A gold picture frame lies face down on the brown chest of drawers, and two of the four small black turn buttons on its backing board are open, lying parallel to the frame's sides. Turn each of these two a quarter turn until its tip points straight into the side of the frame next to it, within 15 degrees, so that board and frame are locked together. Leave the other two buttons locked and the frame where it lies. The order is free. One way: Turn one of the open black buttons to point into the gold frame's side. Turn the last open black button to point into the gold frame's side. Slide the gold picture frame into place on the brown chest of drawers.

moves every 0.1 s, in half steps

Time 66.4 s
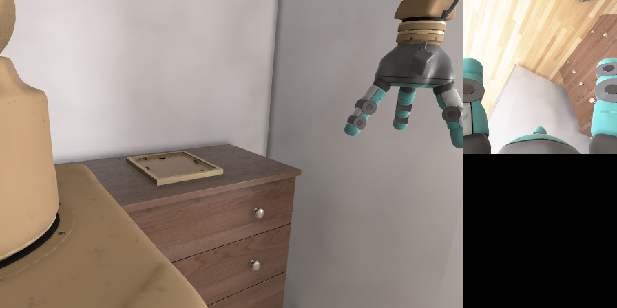C515 R569519373500600500442500582133t500420620i570540620m430540620e490413329

Ri499500500m501500500
Rt500505501
Rt500524506i498499500m510494504
Rt500529506i497498501m511494504
Rt500509504i496498501m511494504
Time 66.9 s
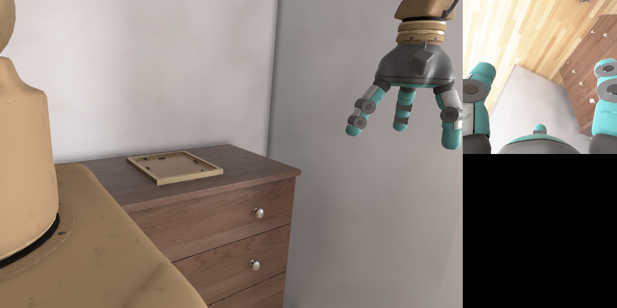C515 R569519373500600500442500582121t500438625i567539620m437536622e490413329

Rt500509503i496497501m508495502
Rt500509502i496498501m506496501
Rt500512502i496497501
Rt500514501i496497501m504497500
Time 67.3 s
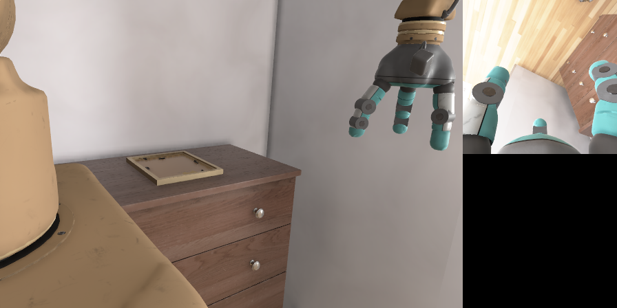C515 R569519373500600500442500582104t500449628i563536621m445532624e490413329

Rt500515500m504498500
Rt500518499i496498500m504498500
Rt500519497i497498500m504498500
Rt500519496i497498500m504498500
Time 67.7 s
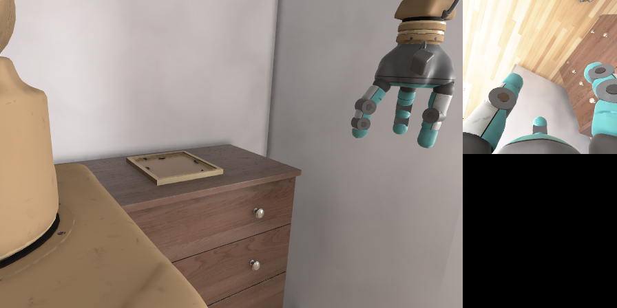C515 R569519373500600500442500582085t500467627i558534622m449529624e490413329

Rt500518494i497498499m504498499
R500502500t500516494i497498500
R500512500i497498499m503498499e500512500
R500524500i496498499m503498498e498526500
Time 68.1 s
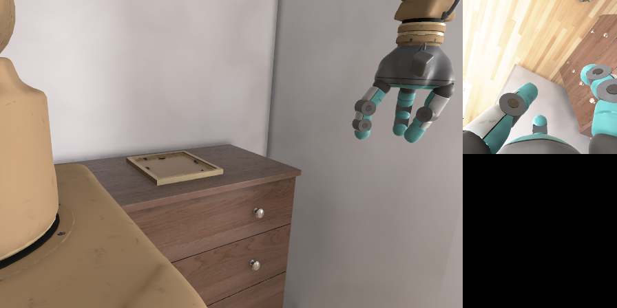C515 R569520373500600500442500582066t500487621i555532621m453527623e490413329

R500536500m503498499e498538500
R498544500i496498499m503498498e500542500
R498550500i496498499m504498499e504544502
R500546500m504498498e502544500
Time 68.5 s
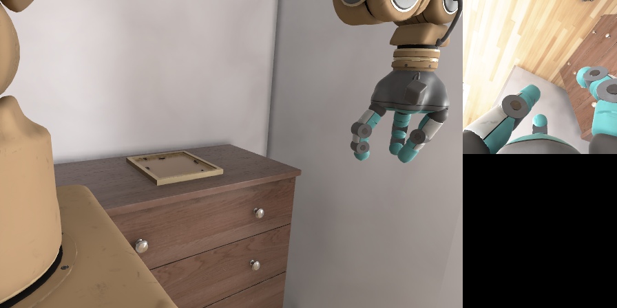C515 R569530373500600500442500582058t500489620i550529620m457525621e490422329

R500544498m503498498e502544500
R500542498e500544500
R500542500e500544500
R500542500e500544500
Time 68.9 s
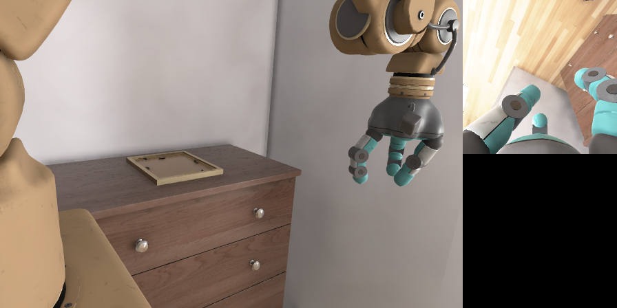C515 R569539373500600500442500582054t500489620i549528620m460523620e490431329

R498544500e500544500
R498542500e500544500
R500544500e500544500
R500542500e500542500
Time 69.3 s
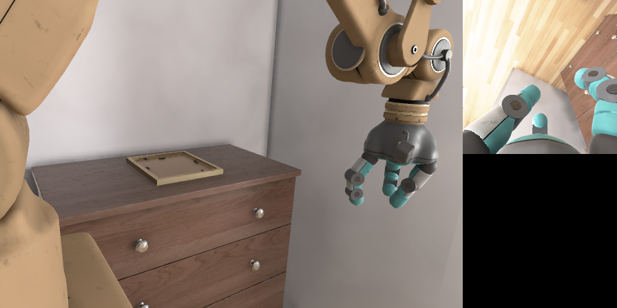C515 R569549373500600500442500582054t500489620i549528620m460523620e490441329

R500540500e500540500
R500538498e498540500
R500540498e500542500
R500540500e498542500
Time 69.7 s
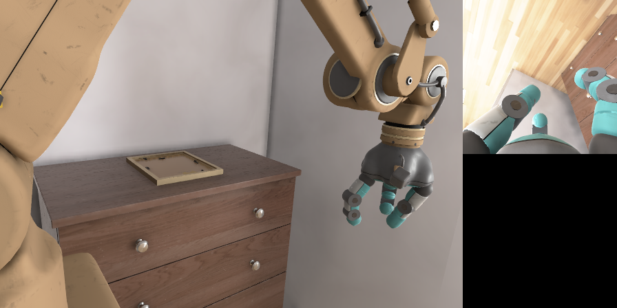C515 R569557373500600500442500582054t500489620i549528620m460523620e490449329

R498536500e496540498
R498524500e492534497
R500512500
hold
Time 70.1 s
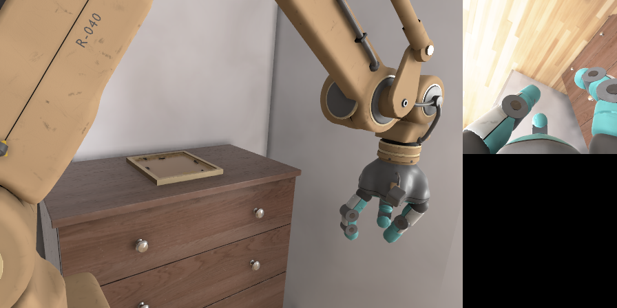C515 R569563373500600500442500582054t500489620i549528620m460523620e489456329

hold
hold
hold
R496500503
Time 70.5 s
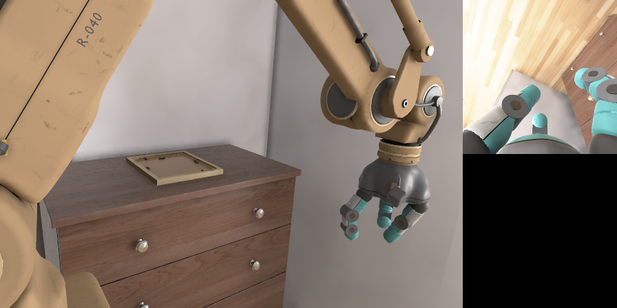C515 R569563373500600500442500582054t500489620i549528620m460523620e490456329

R493498509
R487496521502502498500
R480496532504504498500
R473494543504506498500
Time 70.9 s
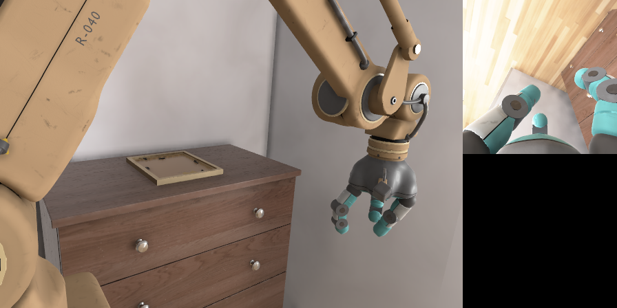C515 R565562378501600502444499583054t500489620i549528620m460523620e488456330

R467494552504506498500
R460492564506506497500
R453492575508508497500
R443490586510510497500
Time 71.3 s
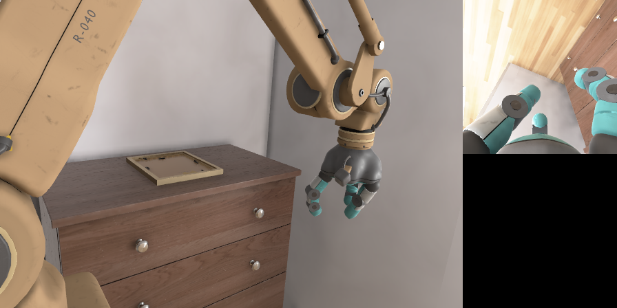C515 R557561393503600506449496586054t500489620i549528620m460523620e484455333

R440492597510512497500
R433492607512512497500
R430492612512512497500
R428494614513512495500
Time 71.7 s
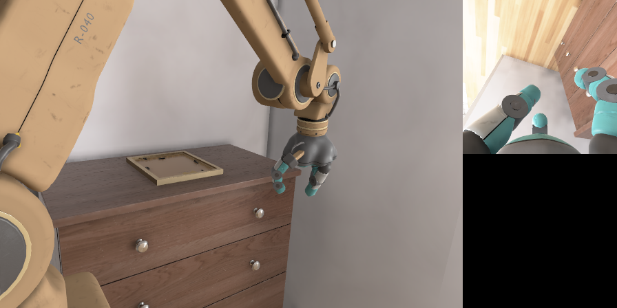C515 R543559416506599513456491589054t500489620i549528620m460523620e479455339

R430496614513512495500
R430496614514512498500
R429498616514512500500
R428500614514512500500
